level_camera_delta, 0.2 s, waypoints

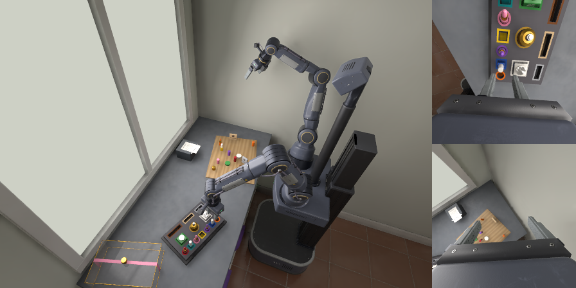R 228 656 1289, -30 88 36, 77 0 64, 105. L -13 1063 584, 0 100 0, -73 0 68, 37. Base. Camera 1169, 0 70 72, 100 0 0

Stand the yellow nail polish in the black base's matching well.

R500500500500500500500 L505484549499508500500 B500500500
